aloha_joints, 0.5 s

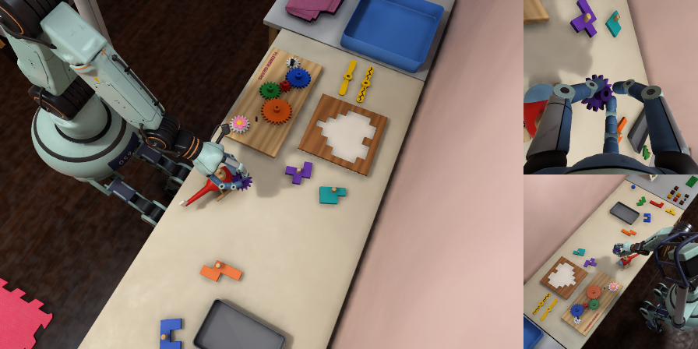R joints -2 7 138 -16 -29 67, 484 49 143, 77 16 -61, 48 -78 40, 18, tips 0 -20 146, 10 6 143, -17 10 146. Torso joints 149. Base. Camera 683 -237 982, -17 35 -92, 88 47 2
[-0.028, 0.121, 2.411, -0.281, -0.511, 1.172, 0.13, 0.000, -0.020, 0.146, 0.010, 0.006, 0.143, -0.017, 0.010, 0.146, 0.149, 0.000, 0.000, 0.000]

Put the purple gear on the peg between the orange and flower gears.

[-0.282, 0.151, 2.463, -0.162, -0.575, 1.045, 0.02, 0.000, -0.014, 0.144, 0.010, 0.006, 0.143, -0.011, 0.004, 0.143, 0.149, 0.000, 0.000, 0.000]
